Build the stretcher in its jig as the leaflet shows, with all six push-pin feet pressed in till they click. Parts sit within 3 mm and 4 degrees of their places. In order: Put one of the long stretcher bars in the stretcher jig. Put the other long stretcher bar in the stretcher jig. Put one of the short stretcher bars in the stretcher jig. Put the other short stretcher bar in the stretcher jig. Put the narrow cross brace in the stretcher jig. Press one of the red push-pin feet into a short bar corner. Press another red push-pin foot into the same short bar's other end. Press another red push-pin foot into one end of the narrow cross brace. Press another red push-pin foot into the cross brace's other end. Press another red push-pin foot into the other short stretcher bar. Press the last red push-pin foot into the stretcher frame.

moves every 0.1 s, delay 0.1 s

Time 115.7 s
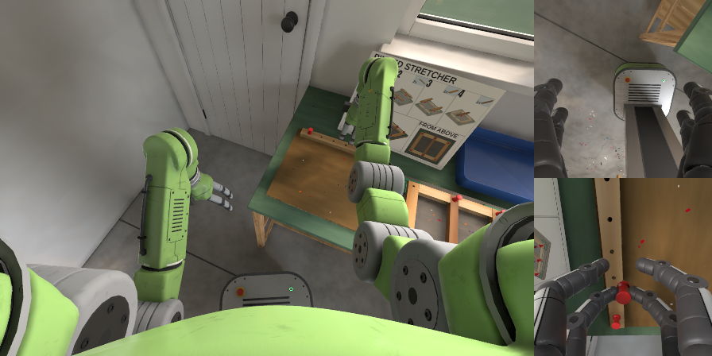C561 R580661379500600501459501409027t519478647i518522647m482512647r482488647e564615303 L457650311500600500600500505126t518574647i518426647m482426647r482574647e452614239

R543500465
R543500465
R543500465
R543500465
R543500465
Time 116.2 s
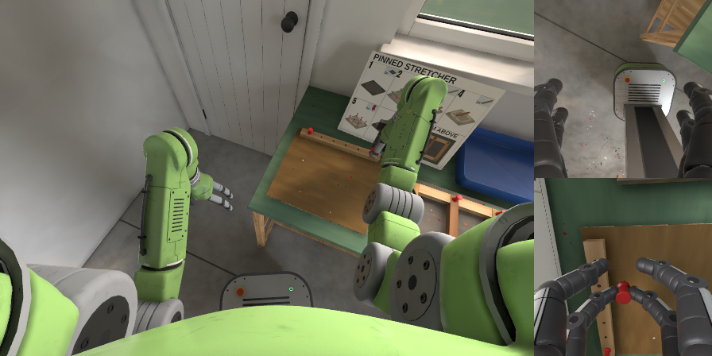C561 R603661360500600501459501409027t519478647i518522647m482512647r482488647e572618291 L457650311500600500600500505126t518574647i518426647m482426647r482574647e452614239

R543499465
R542499465
R540501466
R537505469
R528510476
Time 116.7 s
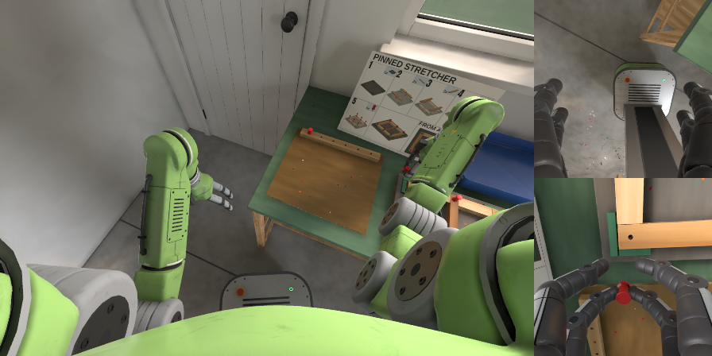C561 R626662342500600501459501409027t519478647i518522647m482512647r482488647e580618283 L457650311500600500600500505126t518574647i518426647m482426647r482574647e452614239

R518512485
R508508493
R502502497
hold
hold
